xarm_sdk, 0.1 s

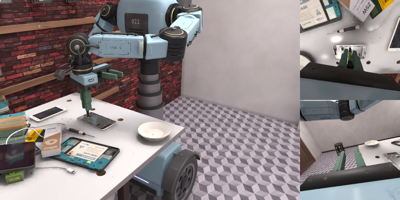R 325 69 119, -5 100 0, 100 5 -1, 28. L 544 126 77, 0 0 -100, -26 -97 0, 14. Camera 1041 752 427, -75 -54 -39, -58 81 0
right.set_servo_cartesian([324.5, 69.2, 119.0, -72.8, -89.3, -14.2])
right.set_gripper_position(217)
left.set_servo_cartesian([544.1, 125.8, 77.0, -179.9, 0.3, -15.0])
left.set_gripper_position(110)

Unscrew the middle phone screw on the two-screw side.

right.set_servo_cartesian([324.5, 69.1, 118.8, -69.1, -89.3, -17.8])
right.set_gripper_position(220)
left.set_servo_cartesian([544.1, 125.8, 75.0, -179.9, 0.3, -15.0])
left.set_gripper_position(0)
